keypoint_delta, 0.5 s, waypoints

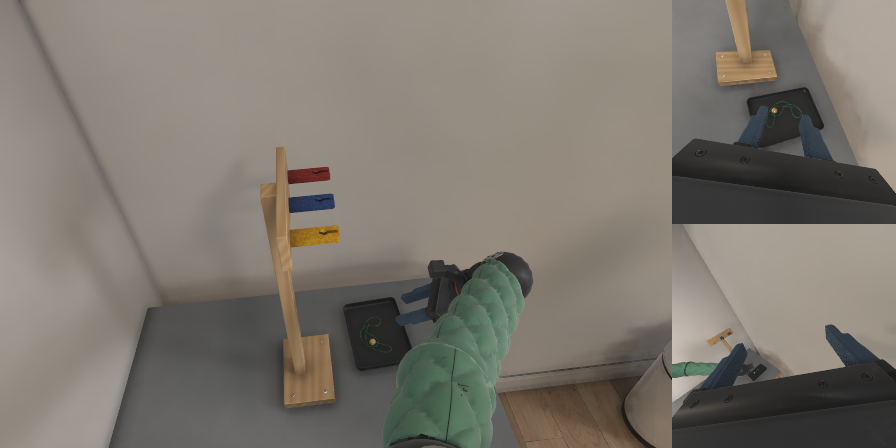R 885 157 613, -83 7 55, 56 11 82, 110. L 109 694 534, -72 66 23, 30 0 95, 45. Camera 828, -3 66 75, 100 4 0

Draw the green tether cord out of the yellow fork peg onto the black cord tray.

R500500501 L506482499499500499500500499
